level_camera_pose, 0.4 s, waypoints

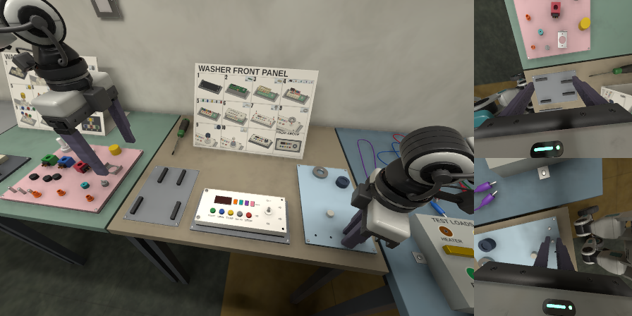R 257 426 173, 0 100 0, -49 0 -87, 17. L -289 303 323, 0 100 0, 14 0 99, 101. Base. Camera 451, 0 70 71, 100 0 0
R564606293500600500451500413017 L428576331500600500514500599101 B500500500

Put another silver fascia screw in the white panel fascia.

R564607293500600500451500413000
